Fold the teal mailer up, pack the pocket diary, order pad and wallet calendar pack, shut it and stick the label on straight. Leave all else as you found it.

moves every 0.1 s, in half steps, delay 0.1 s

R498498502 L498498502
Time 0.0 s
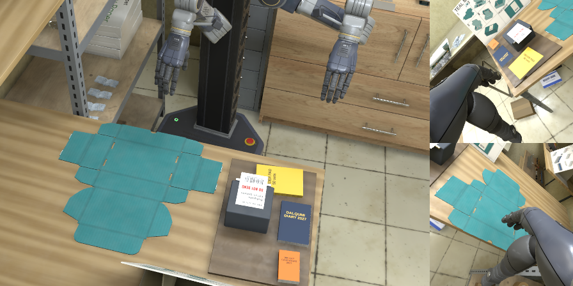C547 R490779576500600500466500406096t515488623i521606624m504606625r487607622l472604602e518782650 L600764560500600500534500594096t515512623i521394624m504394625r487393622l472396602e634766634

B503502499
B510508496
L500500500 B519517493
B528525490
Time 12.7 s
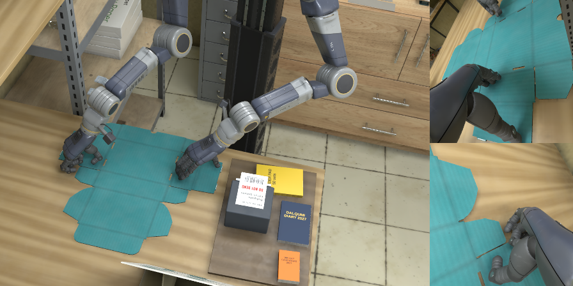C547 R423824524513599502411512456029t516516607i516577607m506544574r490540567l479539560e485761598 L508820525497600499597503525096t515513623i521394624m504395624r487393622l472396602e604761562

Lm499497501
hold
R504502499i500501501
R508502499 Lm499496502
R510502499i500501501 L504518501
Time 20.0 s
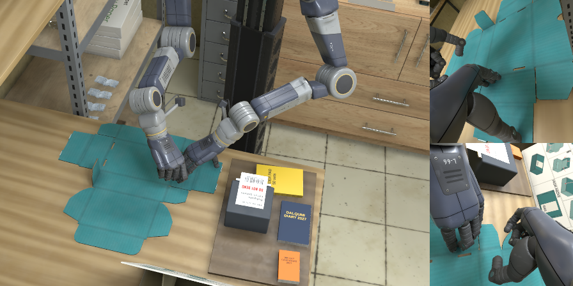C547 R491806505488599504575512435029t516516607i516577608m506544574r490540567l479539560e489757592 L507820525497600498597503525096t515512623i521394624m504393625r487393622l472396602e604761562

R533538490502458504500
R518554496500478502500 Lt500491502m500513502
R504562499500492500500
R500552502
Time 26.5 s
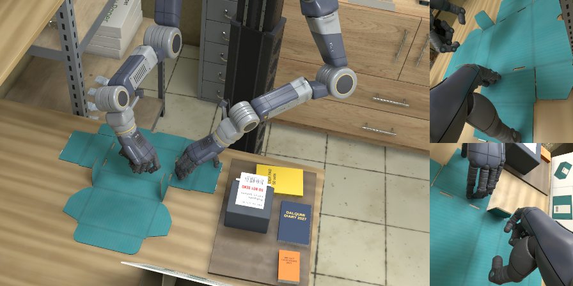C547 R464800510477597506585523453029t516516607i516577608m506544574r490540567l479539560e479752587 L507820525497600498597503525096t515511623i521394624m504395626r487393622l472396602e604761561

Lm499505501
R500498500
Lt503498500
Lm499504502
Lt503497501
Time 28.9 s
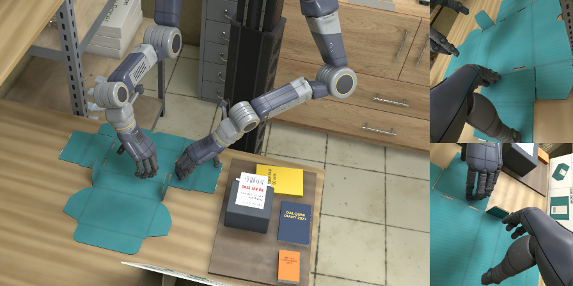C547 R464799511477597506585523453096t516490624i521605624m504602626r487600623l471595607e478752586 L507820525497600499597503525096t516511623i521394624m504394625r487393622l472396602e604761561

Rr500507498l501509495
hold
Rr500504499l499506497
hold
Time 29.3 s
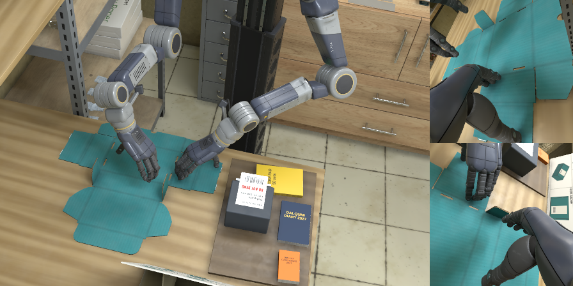C547 R464799511477597506585523453096t515488623i521606624m504606625r487606622l473601604e478752586 L507820525498600499597503525096t516510623i521394624m504394625r487393622l472396602e604761561

Lt501498500
hold
Rt500510502i500495502m500495500r500494500l500496502 L506516503m499503502
Rt500517502i500488502m500488500r500487500l501491505 L506506503
Rt500516501i500489501m500488500r500488500 L504492503t502498500
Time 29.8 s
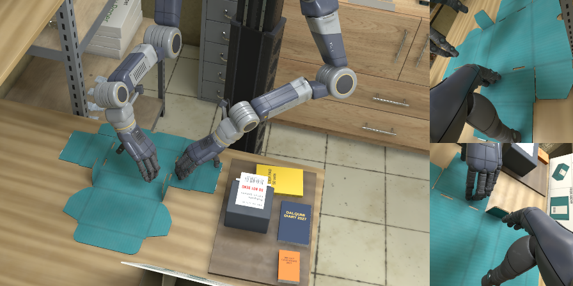C547 R464799511477597506585523453096t515493624i521604625m504603625r487603621l472602604e478752586 L508820525498600499597502525096t516509622i521394624m504393625r487393622l472396602e605761562

Rt500511500i500489500m500488500r500488500l500494503 L503468508499498496500t500501501
R504498501500498498500t500510499i500491499m500488500r500488500l500492503 L501452520496494501500t499503501m500502500
R514496500497494494500t500513500i500490500m500488500r500488500l500491502 L499458540492488503500m501498499e511508537
R528492496497488492500t500514500i500489500m500488500r500488500l500490502 L495472555487484506500t499502500e516508544
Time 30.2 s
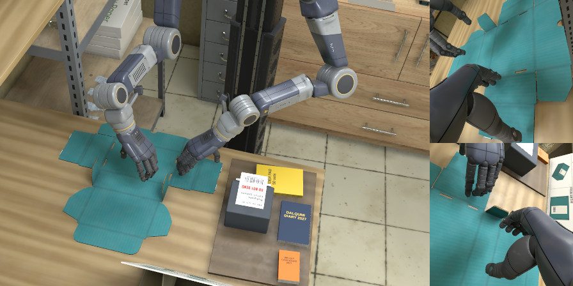C547 R465799510478597506586522454063t515509624i521588625m504587625r487587621l472592608e479752586 L508813527498600497596503528096t516511623i521394624m503397627r487393622l472396602e606762566

R545490490494480487500t500511500i500488500m500488500r500488500l500487500 L493482568483480508500e525498535
R557488487491474481500t500509500i500488500m500488500r500488500l500488500 L490490576481478512500m500499499e527492519
R553492487494476483500t500508500i500488500m500488500r500488500l500489500 L489494574483478512500e519494508
R545496488494480487500t500509500i500487500m500488500r500488500l500488500 L493496568487480512500e508494483
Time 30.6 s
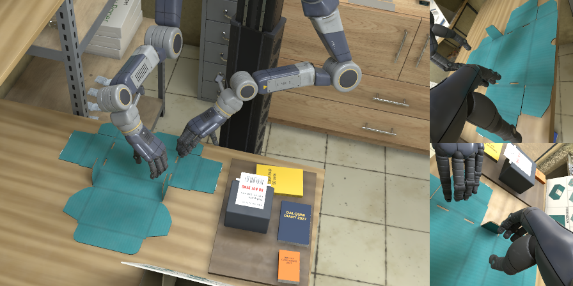C547 R475797507489599499594510468035t515523624i521574626m504572626r487572622l472576609e480750583 L506810542492598483590514541096t515513623i521394624m504394626r487393622l472396602e612761571

R539496489493482489500m500495500r500495500 L494496563487482510500e492486437
R529506494495486491500t501510498i500494499m500497499r500495500l500492500 L492494562485482512500e466484408
R518520496497492494500t500503500i500496500m500496500r500497500 L490494562486482514500e439490415
R512528498498496496500t501505498i500495499m500497499l500497500 L490494564486482516500e425504447
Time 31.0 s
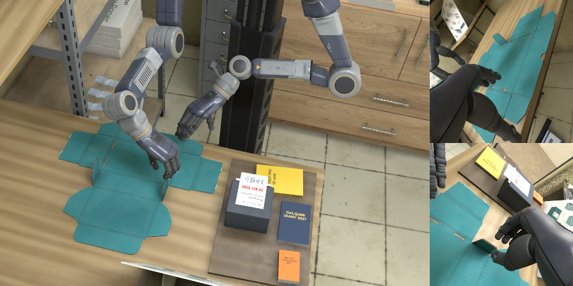C547 R483798504497600494598502480015t515533624i521562625m504564625r487563622l472565609e481748581 L504808555486595472581527551096t515513623i521394624m504394625r487393622l472396602e605758555

R506538501t500497501i500499500m500499500 L487492574484478518500e418522490
R503552506t501506498i500496499m500498499 L487492586482476520500e418536533
R501550506t500497501i500501500m500499500 L489492588485476522500e431536561
R499542504t500504499i500498499 L492494580486480520500e451532575
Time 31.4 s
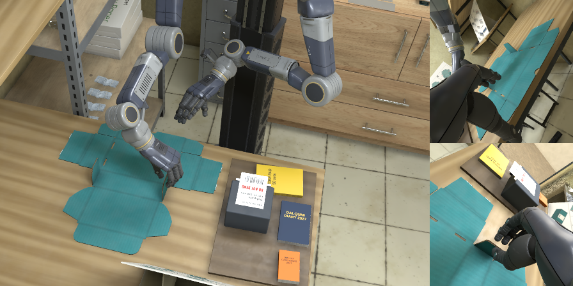C547 R485808504498600494598501481009t516536623i521559625m504561625r487561622l472563609e480748581 L501806571478588458566545559096t515513623i521394624m504394625r487393622l472396602e588765560

R500536502t499497502i500502501m500500501 L495496557488486514500e470522564
R500530502t500503499i500499500m501500500 L496498535493490509500e486512546
R500516500t501510497i500495499m500497499 L498500516
Rt500498500i500501500m501500500 L501502506
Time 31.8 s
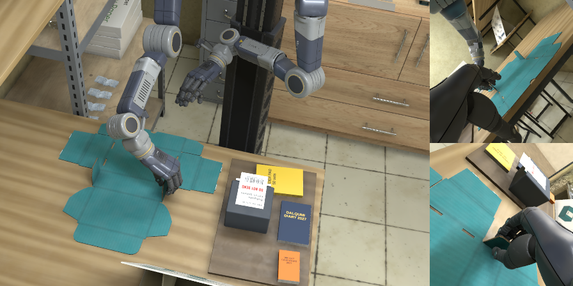C547 R484815504498600493598500481009t515536624i521559625m504560625r487561622l472563609e479746580 L500805582474582449555556562096t515513623i521394624m504394625r487393622l472396602e584768571

R502500502m500501501 L502500502500500500500
Rt499492502
Rt500497501
hold
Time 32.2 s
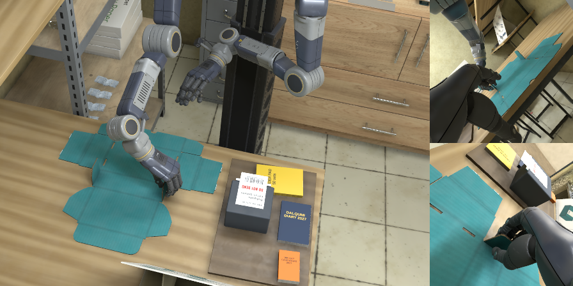C547 R484816504498600493598501481013t515533624i521560625m504561626r487561622l472563609e479746580 L500805582474582449555556562096t515513623i521394624m504394625r487393622l472396602e584768571

L500500502
R501498504
hold
hold
hold
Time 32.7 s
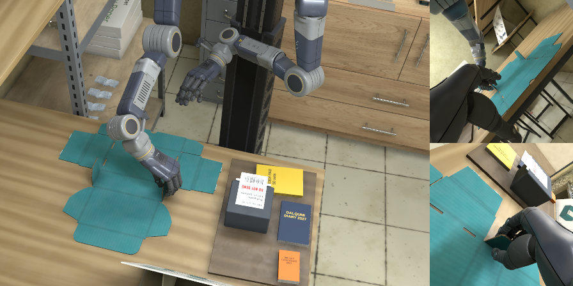C547 R484816504498600493598501481012t515533624i521560625m504561626r487561622l472563609e479746580 L500805582474582449555556562096t515513623i521394624m504394625r487393622l472396602e584768571

Lt502498501i500499499
Lt527482503i501494497m500494499r500498500
Lt554452493i503477488m500482496r499489496l498497498
Lt557424473i504470481m500466488r497475488l495493495
Lt526411455i504473480m501465484r496471483l491486489
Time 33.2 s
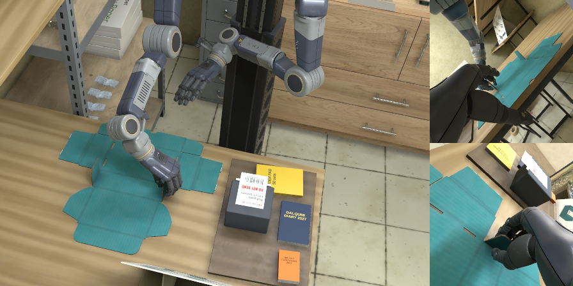C547 R484816504498600493598501481012t515533624i521560625m504561626r487561622l472563609e479746580 L500805582474582449555556562081t568471617i524374614m504375621r486381618l470394601e584768571

Lt491428458m501478487l490484485
Lt479458475m500489491r498490491l493488488
Lt490487491i501499499m500495495r499496496l497495494
Lt493499503i501506505m500514510r500504503l499500500
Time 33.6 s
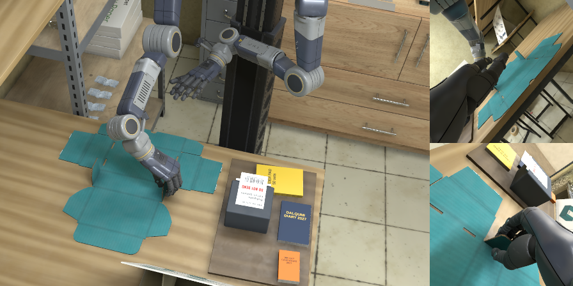C547 R484816504498600493598501481012t515533624i521560625m504561626r487561622l472563609e479746580 L500805582474582449555556562030t562400576i526360601m504351606r483360603l461381590e584768571

Lt492509512i502517513m500569518r502538519l501515510
Lt483515516i502522516m501604486r505588505l508556512
Lt477517513i502523514m501588450r507595461l515579483
Lt480513507m501541441r505562442l514562455
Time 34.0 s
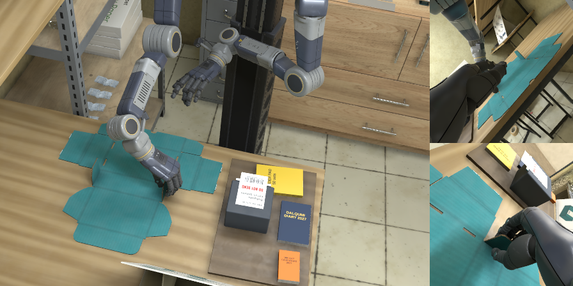C547 R484816504498600493598501481012t515533624i521560625m504561626r487561622l472563609e479746580 L500805582474582449555556562000t545414593i529382617m505453599r488446608l468437602e584768571

Lt488506502r502518454l510527456
Lt496503499m500500489r500501484l504503478
Lt499502500i500501501m500500497r500500494l501500494
Lt500503501r500499495l500499496
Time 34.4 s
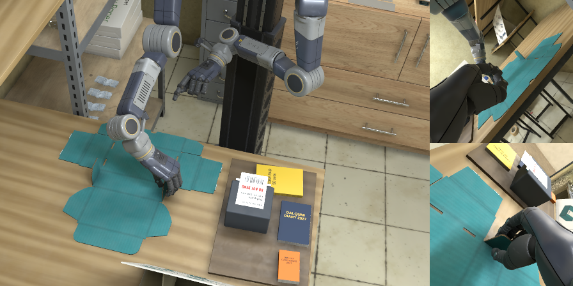C547 R484816504498600493598501481012t515533624i521560625m504561626r487561622l472563609e479746580 L500805582474582449555556562000t533420593i529389621m505460565r490464563l478464558e584768571

Lt500502501
Lt500501500m500500499r500499498l500499498
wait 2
Rt500505500i500496500m500495500r500495500l501495500
hold
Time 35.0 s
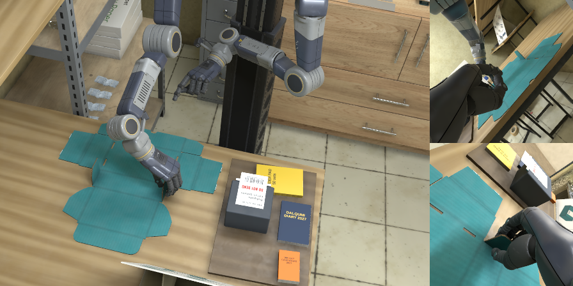C547 R484816504498600493598501481011t515534624i521560625m504560626r487560622l472562609e479746580 L500805582474582449555556562000t533422594i529390622m505460564r490463559l478463555e584768571

Ri500496500
Rt500506498i500497499m500498499l500499500
Rt500501500i500499500
hold
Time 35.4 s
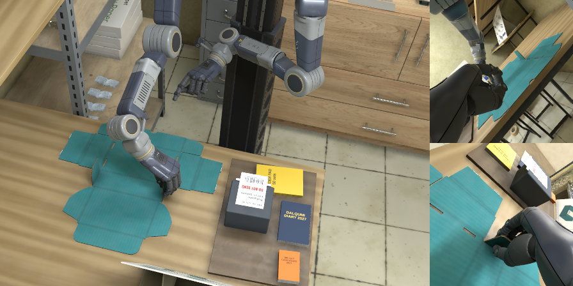C547 R484816504498600493598501481002t515539624i521556625m504556625r488556622l473558609e479746580 L500805582474582449555556562000t533422594i529390622m505460564r490463559l478463555e584768571

Rr500495500l500495500
Rt500505498i500497499m500498499r500501500l500500499
Rt501508497i500496498r500501500l500501500
Rt500507498m500497500r500496500l500497500
R499498510t500504499i500497499
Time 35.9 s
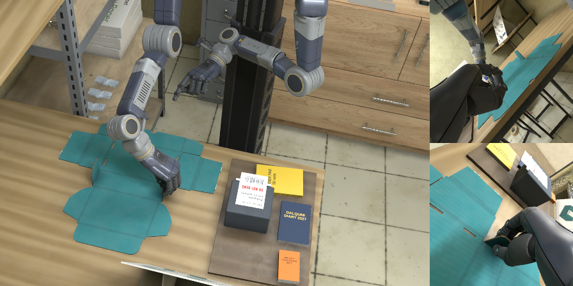C547 R484816504498600493598501481000t515540623i521555625m504555625r487556622l472557609e479746580 L500805582474582449555556562000t533422594i529390622m505460564r490463559l478463555e584768571

R495496521t500506498i500496499m500497499
R492498529 L501498504
R490500530t500505499i500498500m500499499l500499500
R493500523t500503499i500499500
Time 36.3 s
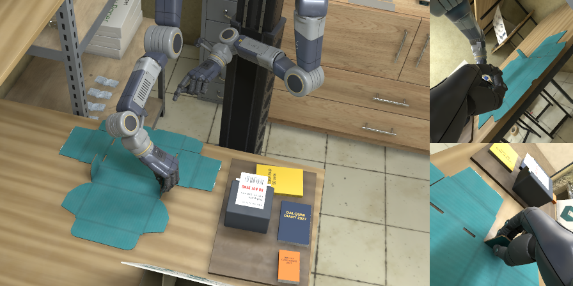C547 R483816509498600493598501481000t515540624i521555625m504554625r487552623l472552609e480751585 L500805582474582449555556562000t533422594i529390622m505460564r490463559l478463555e584768571

Rt500502500
R500498502t500501500i499500500
hold
Rt500501499
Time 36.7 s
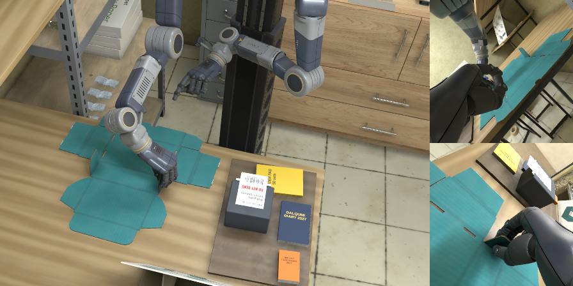C547 R482816510498600493598500481001t515538625i521555625m504554625r487551622l472552609e480752586 L500805582474582449555556562000t533422594i529390622m505460564r490463559l478463555e584768571

Rt500501500i501500500m500500501r500499500
Rt500501500i501500500m500501500r500501500
Rt500499500i501502500m500502500r500502500l500502500
Rt500497500i500503500m500503500r500504500l500504500
Rt500495500i500504500m500504500r500504500l500505500
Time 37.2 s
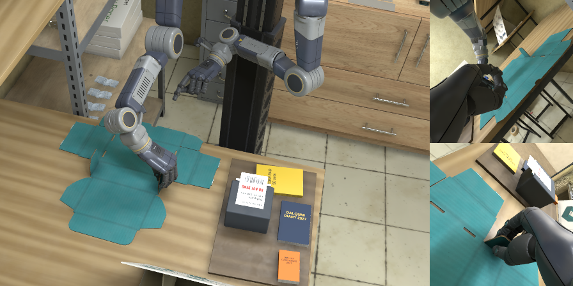C547 R482815510498600493598501481003t515538625i521556625m504555625r487553623l472553609e480752586 L500805582474582449555556562000t533422594i529390622m505460564r490463559l478463555e584768571

Rt500491500i500509500m500509500r500510499l499511500
Rt500484500i500516500m500513500r500520500l501516500
Rt500478499i500521500m500523500r501522500l500524500
Rt500474500i500526500m500525501r501524500l500528499
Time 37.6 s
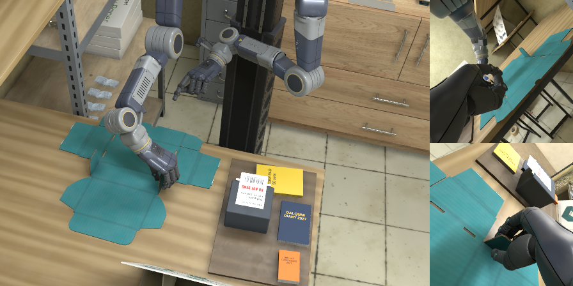C547 R482816510498600493598501481027t515525625i521569625m504566625r487568622l472567609e480752586 L500805582474582449555556562000t533422594i529390622m505460564r490463559l478463555e584768571

Rt500474500i500527500m500528500r500526499l499524497
Rt501478500i500523500m500524501r500525500l500520494
Rt500483498m500519499r500520499l501512495
Ri500507499l501508496
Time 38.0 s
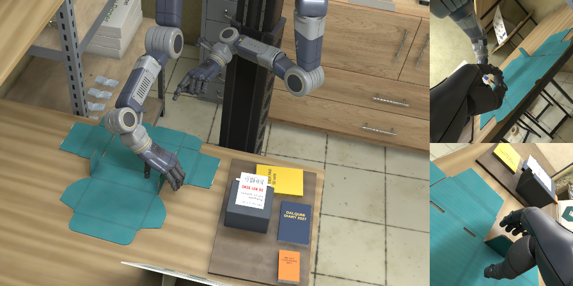C547 R482816510498600493598501481091t515494625i521601625m504600626r487600623l471597606e480752586 L500805582474582449555556562000t533422594i529390622m505460564r490463559l478463555e584768571

Ri500503499m500504499l500504498
Rl500503498
hold
hold
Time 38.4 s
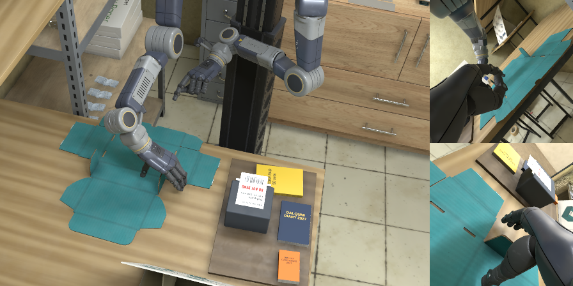C547 R482816510498600493598501481096t515488623i521605624m504606625r488606622l472604602e480752586 L500805582474582449555556562000t533422594i529390622m505460564r490463559l478463555e584768571

hold
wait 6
R500488502
R500474502
R501460504
